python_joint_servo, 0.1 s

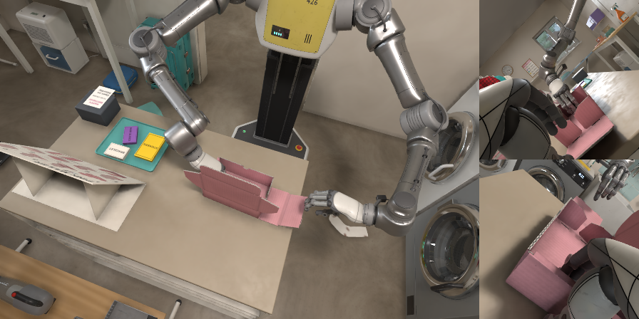R joints 58 47 -70 93 92 -45 -40, 643 -114 19, 7 0 -100, 6 100 1, 35, tips 14 25 134, 25 76 135, 7 77 135, -11 77 131. L joints 44 50 -37 66 135 -77 -95, 655 247 90, 8 -58 -81, 12 82 -57, 35, tips 14 -25 134, 25 -77 135, 6 -76 135, -11 -77 132. Torso joints 764. Base. Camera 1080 91 896, -53 -14 -84, -32 94 5
right.servo_j([1.006, 0.812, -1.230, 1.626, 1.602, -0.794, -0.707])
right.gripper.move(0.035)
right.move_thumb(0.014, 0.025, 0.134)
right.move_index(0.025, 0.076, 0.135)
right.move_middle(0.007, 0.077, 0.135)
right.move_ring(-0.011, 0.077, 0.131)
left.servo_j([0.771, 0.867, -0.642, 1.148, 2.357, -1.339, -1.662])
left.gripper.move(0.035)
left.move_thumb(0.014, -0.025, 0.134)
left.move_index(0.025, -0.077, 0.135)
left.move_middle(0.006, -0.076, 0.135)
left.move_ring(-0.011, -0.077, 0.132)
torso.move(0.764)
base.move(0.000, 0.000, 0.000)

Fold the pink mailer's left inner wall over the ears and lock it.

right.servo_j([1.003, 0.801, -1.242, 1.616, 1.586, -0.791, -0.703])
right.gripper.move(0.043)
right.move_thumb(0.015, 0.025, 0.134)
right.move_index(0.026, 0.090, 0.137)
left.servo_j([0.776, 0.863, -0.642, 1.137, 2.355, -1.344, -1.662])
